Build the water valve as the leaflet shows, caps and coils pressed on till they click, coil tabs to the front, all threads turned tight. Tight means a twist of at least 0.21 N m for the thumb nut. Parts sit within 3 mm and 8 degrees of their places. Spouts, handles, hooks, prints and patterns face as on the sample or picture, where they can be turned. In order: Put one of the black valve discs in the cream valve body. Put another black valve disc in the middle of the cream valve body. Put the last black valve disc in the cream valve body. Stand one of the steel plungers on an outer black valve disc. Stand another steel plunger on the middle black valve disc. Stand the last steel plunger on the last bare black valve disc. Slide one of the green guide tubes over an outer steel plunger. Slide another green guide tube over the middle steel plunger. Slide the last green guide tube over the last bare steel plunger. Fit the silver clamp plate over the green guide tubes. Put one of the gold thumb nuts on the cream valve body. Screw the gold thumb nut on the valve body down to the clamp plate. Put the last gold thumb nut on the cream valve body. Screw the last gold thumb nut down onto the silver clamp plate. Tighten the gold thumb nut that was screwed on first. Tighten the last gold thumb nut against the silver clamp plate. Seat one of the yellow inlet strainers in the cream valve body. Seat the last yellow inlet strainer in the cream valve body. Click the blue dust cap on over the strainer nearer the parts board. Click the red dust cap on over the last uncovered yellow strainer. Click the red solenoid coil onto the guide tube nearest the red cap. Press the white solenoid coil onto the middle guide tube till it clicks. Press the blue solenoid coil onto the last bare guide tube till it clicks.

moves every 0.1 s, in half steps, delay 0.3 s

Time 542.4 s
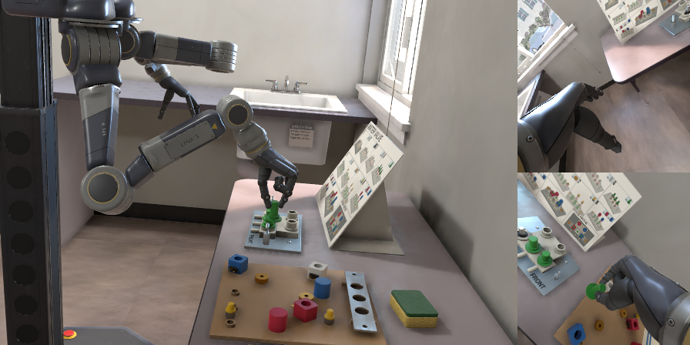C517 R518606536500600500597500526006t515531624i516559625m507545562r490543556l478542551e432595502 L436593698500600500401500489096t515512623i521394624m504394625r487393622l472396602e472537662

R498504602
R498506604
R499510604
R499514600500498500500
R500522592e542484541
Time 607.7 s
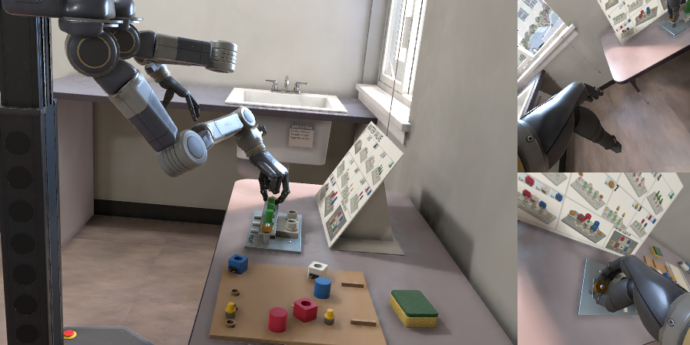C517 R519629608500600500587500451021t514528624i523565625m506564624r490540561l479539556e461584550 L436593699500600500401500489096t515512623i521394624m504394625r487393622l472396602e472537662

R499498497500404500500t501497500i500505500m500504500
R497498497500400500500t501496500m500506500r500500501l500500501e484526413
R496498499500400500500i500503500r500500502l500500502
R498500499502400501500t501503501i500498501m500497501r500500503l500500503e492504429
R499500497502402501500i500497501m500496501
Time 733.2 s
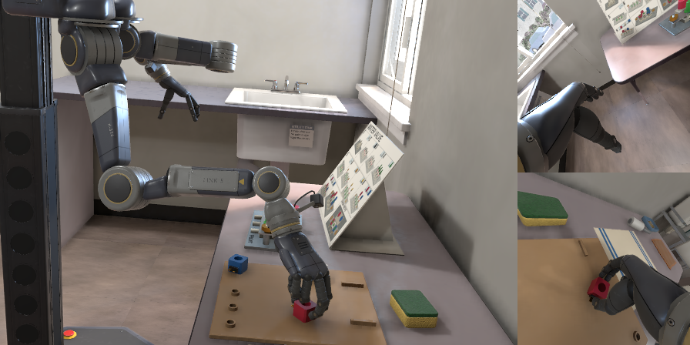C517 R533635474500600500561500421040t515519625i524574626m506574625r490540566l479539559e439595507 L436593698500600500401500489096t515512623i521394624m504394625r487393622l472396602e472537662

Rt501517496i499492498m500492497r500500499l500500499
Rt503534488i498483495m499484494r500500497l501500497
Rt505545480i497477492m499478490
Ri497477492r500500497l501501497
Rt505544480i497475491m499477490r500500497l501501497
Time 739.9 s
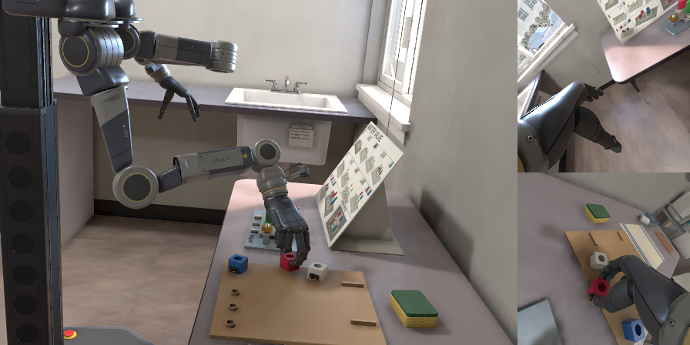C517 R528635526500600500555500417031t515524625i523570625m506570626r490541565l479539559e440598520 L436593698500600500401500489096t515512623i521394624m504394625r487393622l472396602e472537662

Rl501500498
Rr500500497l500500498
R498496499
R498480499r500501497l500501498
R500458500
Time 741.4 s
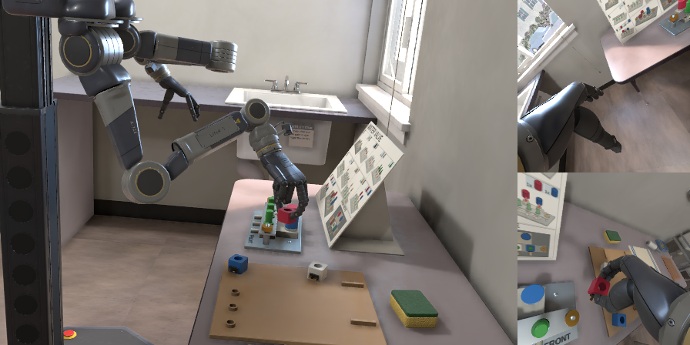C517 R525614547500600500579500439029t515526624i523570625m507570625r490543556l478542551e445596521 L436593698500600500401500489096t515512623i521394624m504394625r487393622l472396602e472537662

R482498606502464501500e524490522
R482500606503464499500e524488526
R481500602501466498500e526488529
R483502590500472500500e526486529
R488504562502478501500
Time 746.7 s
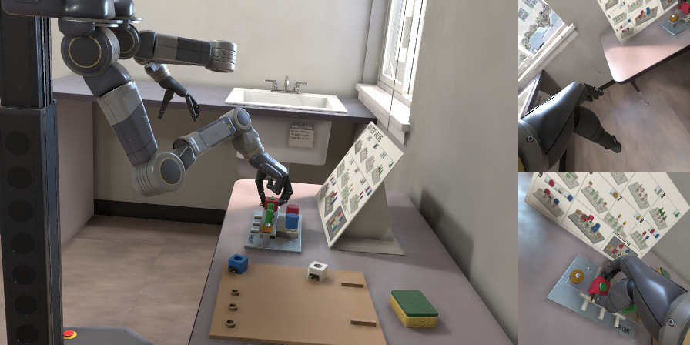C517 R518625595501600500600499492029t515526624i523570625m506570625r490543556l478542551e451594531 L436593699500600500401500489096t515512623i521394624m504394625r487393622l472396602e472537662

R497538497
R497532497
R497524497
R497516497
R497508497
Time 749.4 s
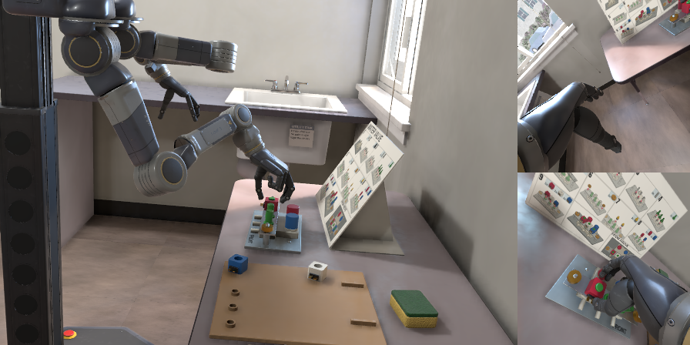C517 R518622594500600500600500494044t515517624i523576625m506577625r490540562l479539556e452594530 L436593699500600500401500489096t515512623i521394624m504394625r487393622l472396602e472537662

R526482420500464500500r500500502
R528486408500464500500r500500502
R531490400500466500500l501500501e488494451
R532492397500468500500
R533496395500470500500
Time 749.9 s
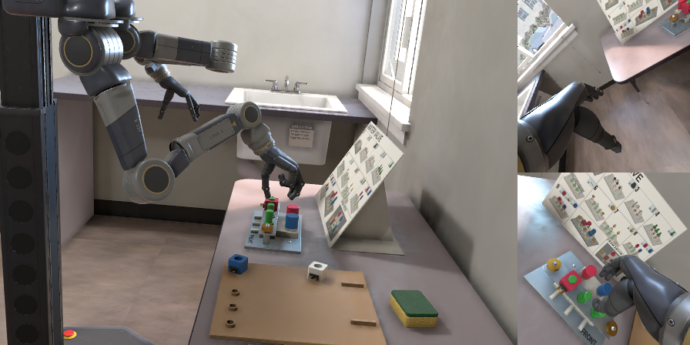C517 R523616579500600500597500525047t515516624i524578626m506578625r490540565l478539559e446595520 L436593699500600500401500489096t515512623i521394624m504394625r487393622l472396602e472537662

R532500397500470500500
R532504397498468499500
R532506399498466499500
R529510406500464500500
R526516414500464500500
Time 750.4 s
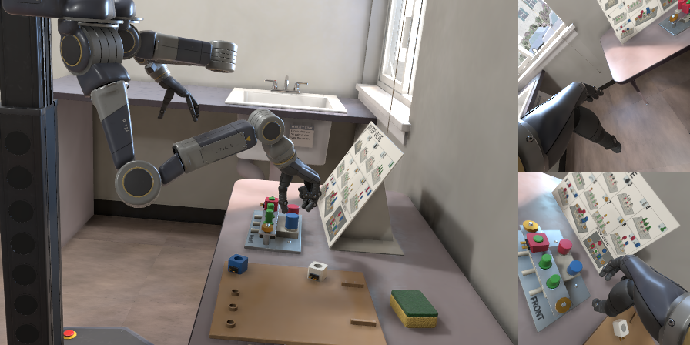C517 R532615551500600500585500553047t515516624i524578626m506578625r490540566l479539559e445592508 L436593698500600500401500489096t515512623i521394624m504394625r487393622l472396602e472537662

R524522424500464500500
R519526437500462500500
R514530452499466497500
R510536463499472497500
R507538477498484499500
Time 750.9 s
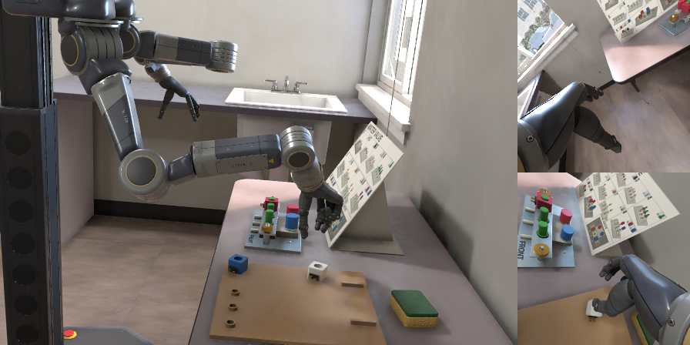C517 R540619525500600500563500578047t515516624i524578626m506578625r490540566l479539559e452584498 L436593698500600500401500489096t515512623i521394624m504394625r487393622l472396602e472537662

R502534488
R500520496
R498506499500500500500
hold
hold
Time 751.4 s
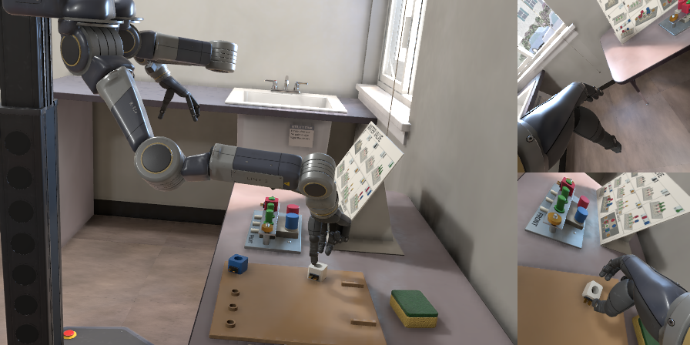C517 R543628516500600500545500589047t515516624i524578626m506578625r490540566l479539559e458578498 L436593698500600500401500489096t515512623i521394624m504394625r487393622l472396602e472537662

hold
hold
hold
R497498501
hold
R497498501
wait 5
R497510501
R497522501e502498501
R497526501
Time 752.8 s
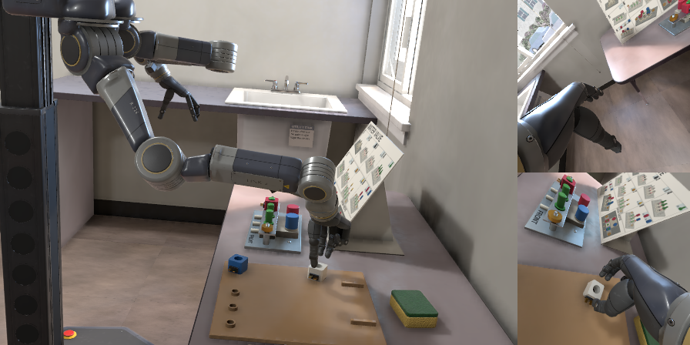C517 R543629516500600500545500589047t515516624i524578626m506578625r490540566l479539559e458578498 L436593698500600500401500489096t515512623i521394624m504394625r487393622l472396602e472537662

R499522497
R498514499
hold
R497498501
Rt500504501i500495500m500496500
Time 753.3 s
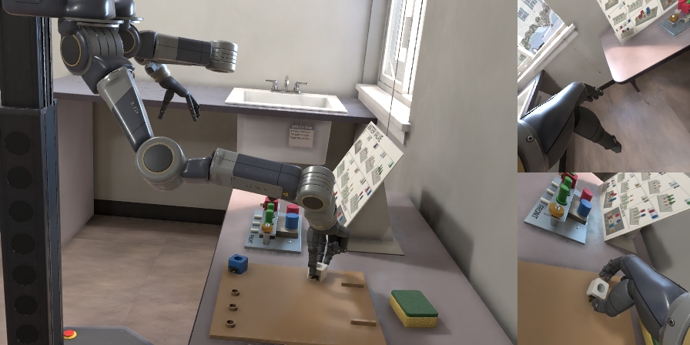C517 R543635516500600500545500589047t515516624i524578626m506578625r490540566l479539559e458578498 L436593698500600500401500489096t515512623i521394624m504394625r487393622l472396602e472537662

Rm500495500
Rt500505500i500494500m500495500
Rt500505500i500494500m500495500
Rt500505500i500494500m500495500
Rt500501500i500497500m500495500
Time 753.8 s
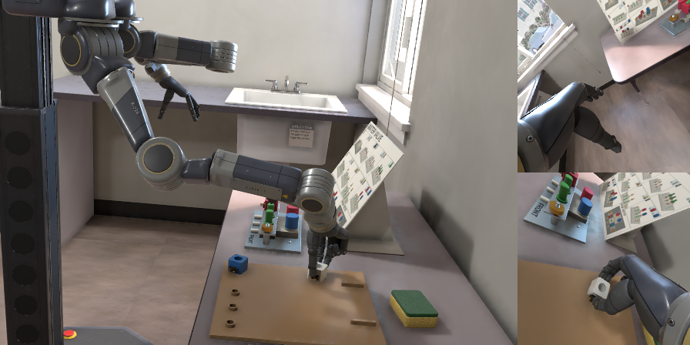C517 R543635516500600500545500589039t515519625i524573626m506574625r490540566l479539559e458578499 L436593698500600500401500489096t515512623i521394624m504394625r487393622l472396602e472537662

Rt501508499i500495499m500497499
Rt503527492i499487496m499489496r500500497l500500498
Rt505542483i497479493m499482492
Rt505546478i497477491m499479490r500500497l501500497
Ri497474491m499477490r500500497
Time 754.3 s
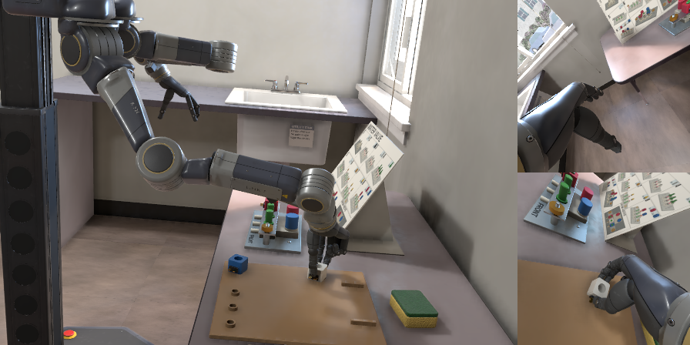C517 R543635517500600500545500589032t515522625i524569626m506569625r490540566l479539559e458578499 L436593698500600500401500489096t515512623i521394624m504394625r487393622l472396602e472537662

Rr500500497l501500498
Rr500500497l500500498
Rt506545479r500500497l500500498
hold
R497494501t507545478r500501497l500501498
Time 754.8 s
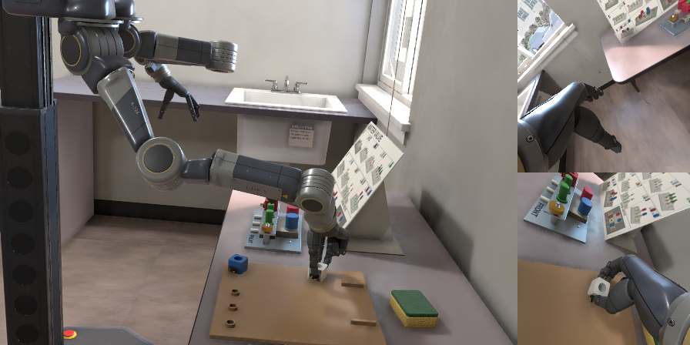C517 R543635516500600500545500589029t514524624i525568626m506569625r491540561l480539556e458578499 L436593698500600500401500489096t515512623i521394624m504394625r487393622l472396602e472537662

R497480501
R496462505
R493446514501506498500r499501499l500501499
R486440525500516500500
R483446534500526500500
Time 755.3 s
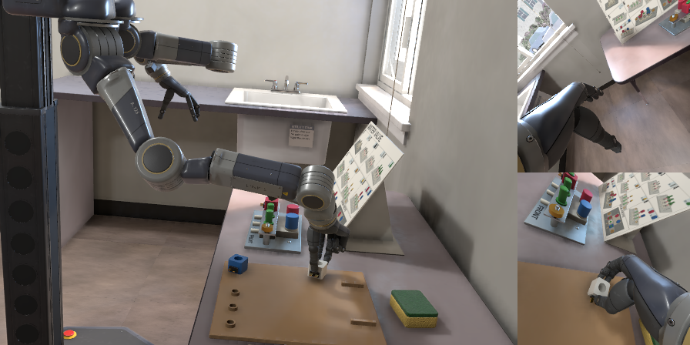C517 R543632517500600500545500589029t514524624i525568626m506569625r491541557l479540553e458578498 L436593698500600500401500489096t515512623i521394624m504394625r487393622l472396602e472537662

R482456542500532500500t508545478i495475490r500501499l500501499
R480466548500536500500
R475472555500536500500e470528512
R472478564502536501500
R469482572502538501500
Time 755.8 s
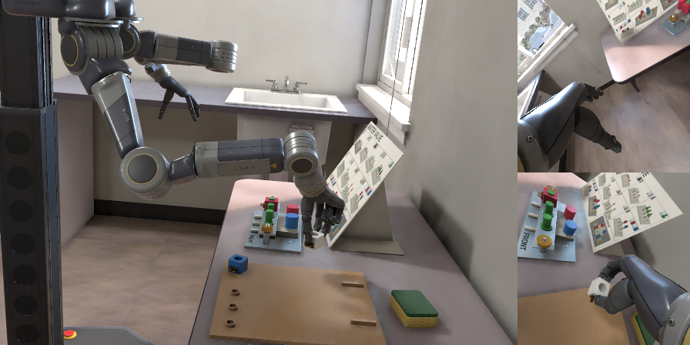C517 R540619525501600500563500577029t515524624i523568626m506569625r490542556l478542551e451583498 L436593698500600500401500489096t515512623i521394624m504394625r487393622l472396602e472537662

R467486582500538500500
R465492587500536500500
R461496592502532501500t503545478i499474490m500479490r500501500
R457498597502530501500
R457500597500530500500
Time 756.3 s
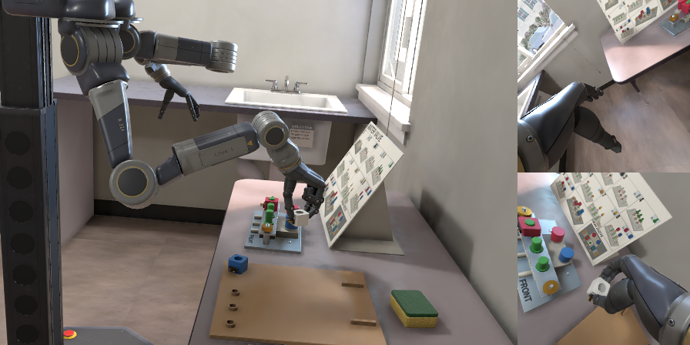C517 R532614545501600500586500551029t517524624i522569626m505567625r490542556l478542551e444592505 L436593698500600500401500489096t515512623i521394624m504394625r487393622l472396602e472537662

R461502594500532500500e515504535
R465502583500536500500e523498534
R472502570500536500500e526494538
R478502554502534501500e523494534
R485502535502532501500e521494529
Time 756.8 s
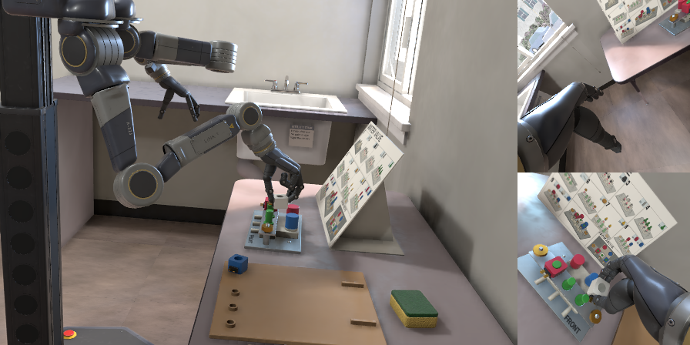C517 R521614572501600500597500523029t516524624i524568626m506568625r490543556l478542551e443596516 L436593699500600500401500489096t515512623i521394624m504394625r487393622l472396602e472537662

R491502518500526500500e516494519
R495502507500516500500
R496502499500508500500
hold
hold
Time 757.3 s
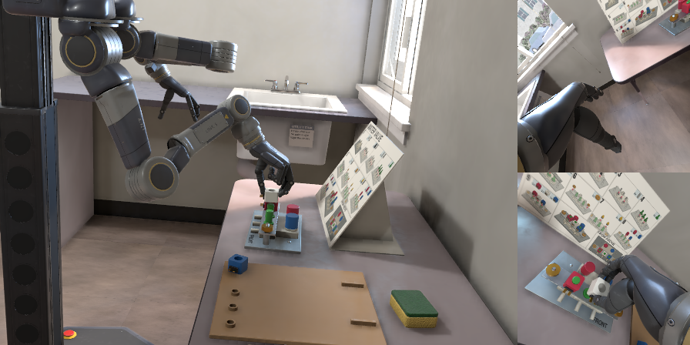C517 R517615583501600500600499494029t516524624i524568626m506568625r490543556l478542551e448595524 L436593699500600500401500489096t515512623i521394624m504394625r487393622l472396602e472537662

R498498499
hold
Rt503546478
hold
hold
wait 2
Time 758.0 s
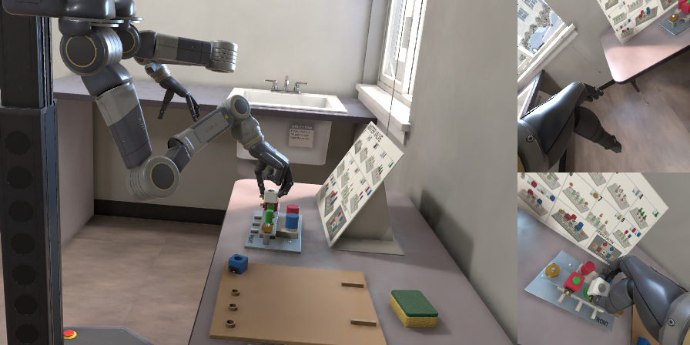C517 R517615583501600500600499492029t515524624i524568626m506568625r490543556l478542551e448595525 L436593699500600500401500489096t515512623i521394624m504394625r487393622l472396602e472537662

R499500497
Rt508545479
hold
hold
hold
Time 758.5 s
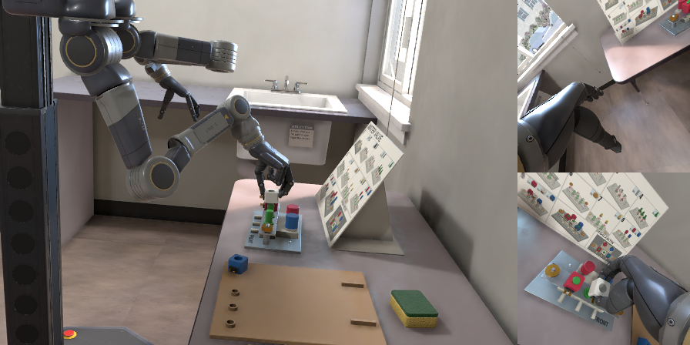C517 R517615583500600500600499492029t512524624i524567625m506569625r490543556l478542551e448595525 L436593699500600500401500489096t515512623i521394624m504394625r487393622l472396602e472537662

hold
Rt509545478
hold
hold
hold
hold
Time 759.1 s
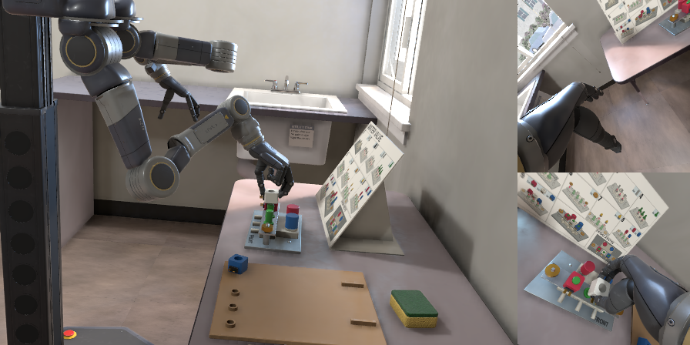C517 R517616583500600500600499492029t513524624i525567625m506569625r490543556l478542551e448595525 L436593699500600500401500489096t515512623i521394624m504394625r487393622l472396602e472537662

hold
R499500497
R499502497500504500500
R499506497
R499508497
R499508497
R498508499
R498508499
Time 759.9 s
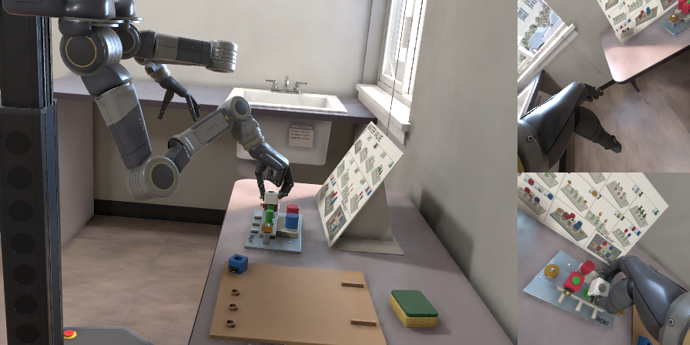C517 R517616583500600500600500490029t514524624i525567625m506569625r490543556l478542551e448595525 L436593699500600500401500489096t515512623i521394624m504394625r487393622l472396602e472537662

R499510497
R499510497
R498508499
R498508499
R498508499
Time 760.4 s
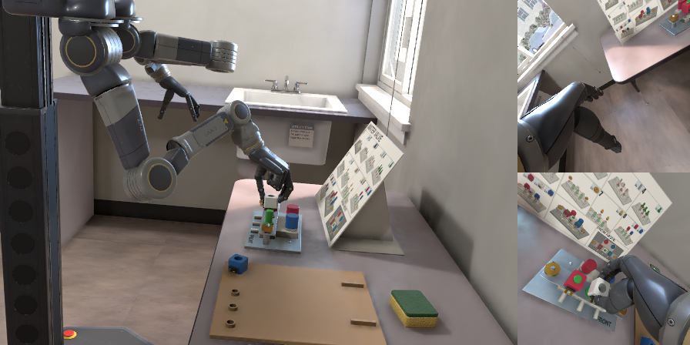C517 R517619582500600500600500490029t514524624i525567625m506569625r490543556l478542551e447596525 L436593699500600500401500489096t515512623i521394624m504394625r487393622l472396602e472537662

R499510497t509546478i496474490
R499510497
R498508499
R498508499
R498508499
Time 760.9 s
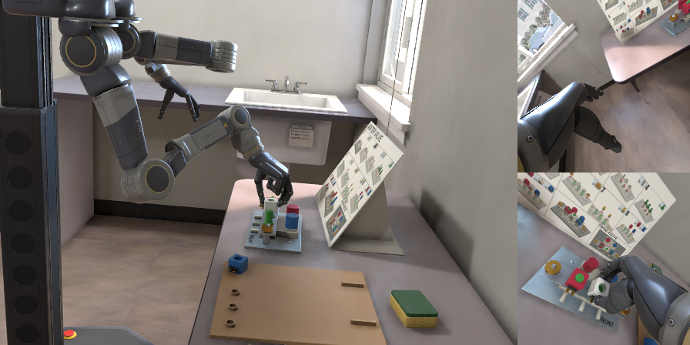C517 R517622582500600500600500490029t514524624i525567625m506568625r490543556l478542551e445596525 L436593699500600500401500489096t515512623i521394624m504394625r487393622l472396602e472537662

R498508499
R498506499
R496504499
hold
R498500499
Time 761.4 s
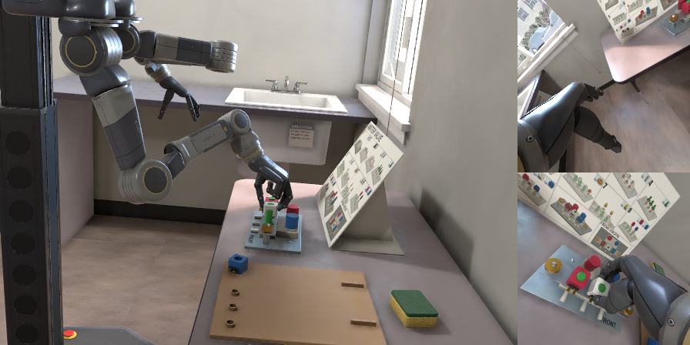C517 R517625582500600500600500490029t516524624i525568625m506568625r490543556l478542551e444597525 L436593698500600500401500489096t515512623i521394624m504394625r487393622l472396602e472537662

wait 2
R498504499
R498508499
R498516499
R498524499
R498530499
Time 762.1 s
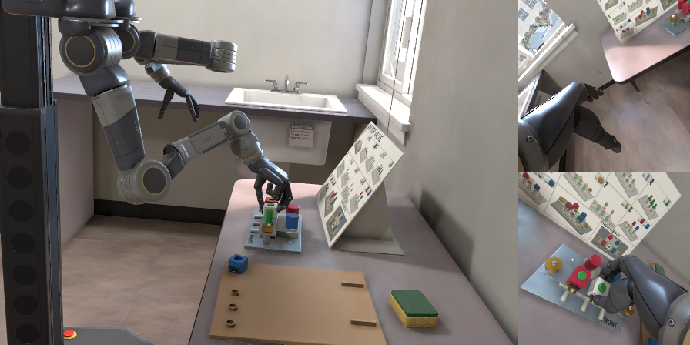C517 R517625582501600500600499491029t516524624i525568625m506568625r490543556l478542551e444597525 L436593698500600500401500489096t515512623i521394624m504394625r487393622l472396602e472537662

R498536499t505546478i496476491
R498538499
R498540499
R498534499
R498526499
